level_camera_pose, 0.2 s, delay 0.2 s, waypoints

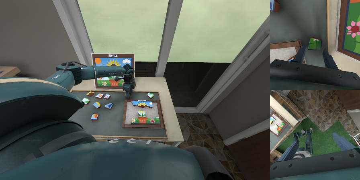R 444 88 34, 0 100 0, 85 0 -53, 110. L -41 552 499, 0 100 1, 36 -1 93, 52. Base. Head 32 46. Camera 1369, 0 72 70, 100 0 0
R611522259500600500585500447110 L490638375500600501536499593052 B500500500 E500500

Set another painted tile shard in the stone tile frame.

L490642375500600500538500593052 B499501500 E496497
